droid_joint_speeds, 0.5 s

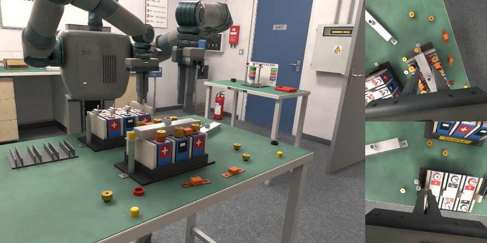R joints 122 -3 -101 117 -65 65 -81, 354 117 148, 0 1 -100, 21 -98 -1, 9. L joints 116 25 -110 84 -65 85 140, 665 141 203, 0 -1 -100, 100 -5 0, 41. Torso joints 649. Base. Camera 1440 -287 378, -85 46 -26, 47 88 5

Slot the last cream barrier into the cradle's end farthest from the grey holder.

[-0.03, -0.02, -0.04, 0.02, -0.05, -0.03, 0.03, 1.00, 0.00, 0.00, 0.00, 0.00, 0.00, 0.00, 0.00, 0.68, 0.000, 0.000, 0.000, 0.000]
